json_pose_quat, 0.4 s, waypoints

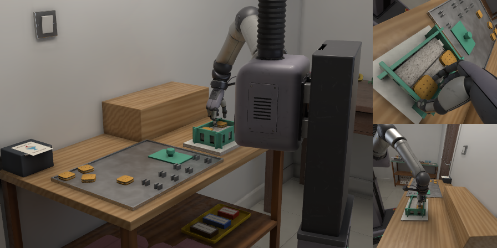R 343 -527 875, -10 -33 -94, 27 90 -34, 30, tips 13 10 104, 12 69 105, 6 36 62, -8 34 55. Base. Camera -209 1184 1421, 36 -89 -30, -93 -37 -1
{"arm": {"position": [0.343, -0.527, 0.875], "rotation": [0.025, -0.144, -0.974, 0.173], "gripper": 0.030, "thumb": [0.013, 0.010, 0.104], "index": [0.012, 0.069, 0.105], "middle": [0.006, 0.036, 0.062], "ring": [-0.008, 0.034, 0.055]}, "base": [0.000, 0.000, 0.000]}

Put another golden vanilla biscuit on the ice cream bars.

{"arm": {"position": [0.346, -0.520, 0.894], "rotation": [0.022, -0.144, -0.974, 0.171], "thumb": [0.012, 0.010, 0.104], "middle": [0.006, 0.036, 0.061]}}
